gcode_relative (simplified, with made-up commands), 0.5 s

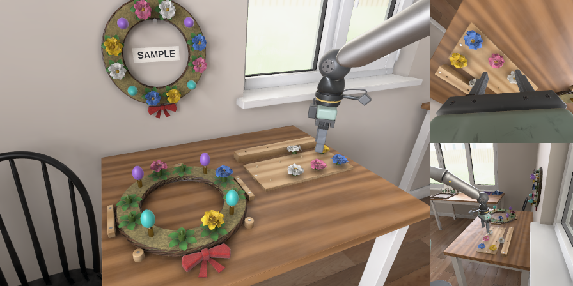R 535 -108 109, 0 0 -100, -14 99 0, 60. Base. Camera 483 645 454, 42 -79 -45, -88 -47 0

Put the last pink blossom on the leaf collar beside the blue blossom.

G91 G1 X-5.9 Y-12.9 Z-28.4 A0.2 B-0.3 C-0.8 S60.0
